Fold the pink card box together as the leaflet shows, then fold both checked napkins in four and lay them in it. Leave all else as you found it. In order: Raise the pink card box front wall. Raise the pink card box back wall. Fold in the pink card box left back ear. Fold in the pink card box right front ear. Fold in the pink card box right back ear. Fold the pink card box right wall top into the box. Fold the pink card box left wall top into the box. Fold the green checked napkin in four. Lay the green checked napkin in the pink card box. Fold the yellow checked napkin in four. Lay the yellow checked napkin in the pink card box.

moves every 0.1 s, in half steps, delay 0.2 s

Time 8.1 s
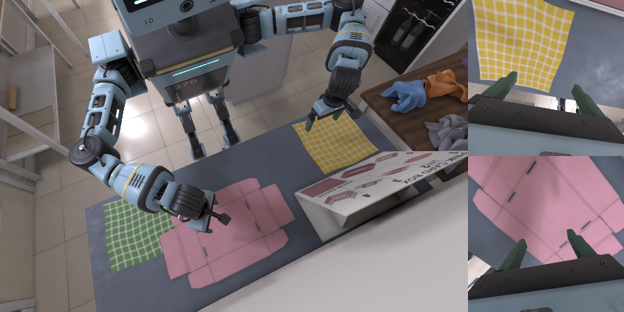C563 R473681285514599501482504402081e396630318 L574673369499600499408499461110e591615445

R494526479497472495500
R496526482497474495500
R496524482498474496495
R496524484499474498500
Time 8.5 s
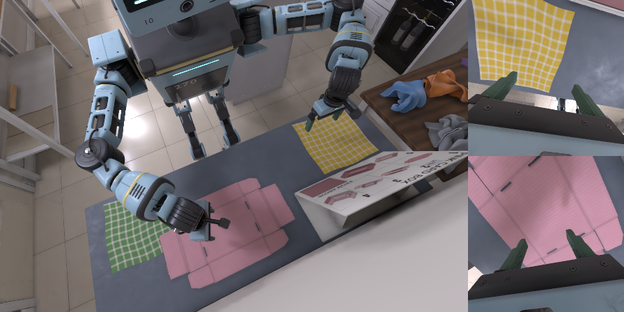C563 R472688279517598504507503400078e397634318 L574673369499600499408499461110e591615445

R497524486499476498500
R496522488498480496500
R497520490498482496497
R496518493499484498500
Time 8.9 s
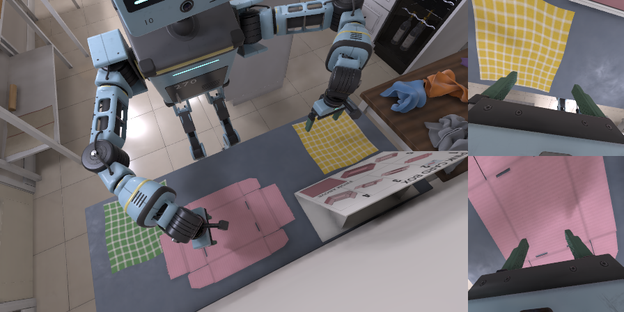C563 R471693276518598507526502404073e399637319 L574673369499600499408499461110e591615445

R499516494499486498500
R500510496499490498500
Re500496500
hold
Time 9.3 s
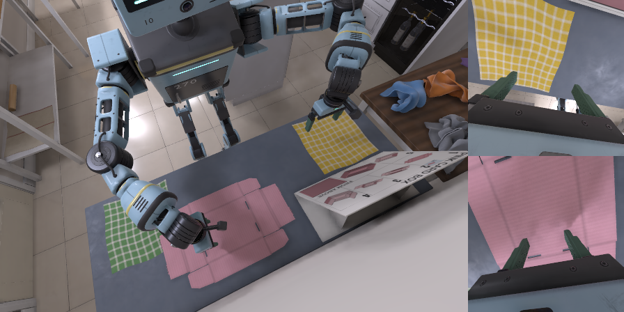C563 R470697274519598508539500408070e401639319 L574673369499600499408499461110e591615445

hold
R500508500
R500518500
R500522500
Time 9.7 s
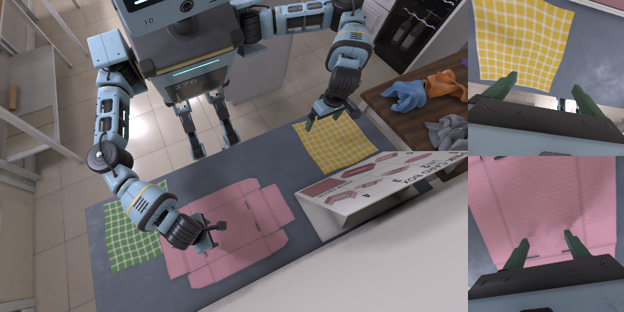C563 R470698274519598508540500408070e401639319 L574673369499600499408499461110e591615445

R499520498
R499516498
R500510500
R500512500
